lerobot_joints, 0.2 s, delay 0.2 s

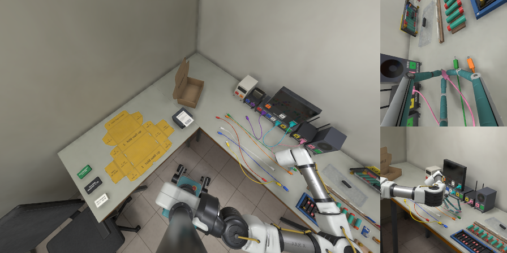R joints 110 81 -105 111 -136 91 98, 540 -585 44, 29 -66 -69, -28 63 -72, 15, tips 0 -13 200, 13 8 200, -12 7 200. Torso joints 232. Base. Camera 163 14 929, 34 16 -93, 42 -91 -1
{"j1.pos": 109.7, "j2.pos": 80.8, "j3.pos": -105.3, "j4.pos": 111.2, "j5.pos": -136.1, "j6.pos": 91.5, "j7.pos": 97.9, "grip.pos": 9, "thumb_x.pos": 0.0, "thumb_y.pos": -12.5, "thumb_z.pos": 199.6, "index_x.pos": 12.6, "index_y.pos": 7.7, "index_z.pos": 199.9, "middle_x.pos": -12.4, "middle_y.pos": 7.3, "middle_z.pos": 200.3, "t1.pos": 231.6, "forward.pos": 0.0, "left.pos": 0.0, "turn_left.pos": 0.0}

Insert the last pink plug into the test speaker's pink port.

{"j1.pos": 109.9, "j2.pos": 81.8, "j3.pos": -105.2, "j4.pos": 110.7, "j5.pos": -136.1, "j6.pos": 89.4, "j7.pos": 95.4, "grip.pos": 0, "thumb_x.pos": 0.0, "thumb_y.pos": -7.5, "thumb_z.pos": 198.1, "index_x.pos": 4.5, "index_y.pos": 3.3, "index_z.pos": 197.2, "middle_x.pos": -3.5, "middle_y.pos": 2.4, "middle_z.pos": 196.7, "t1.pos": 231.6, "forward.pos": 0.0, "left.pos": 0.1, "turn_left.pos": 0.0}
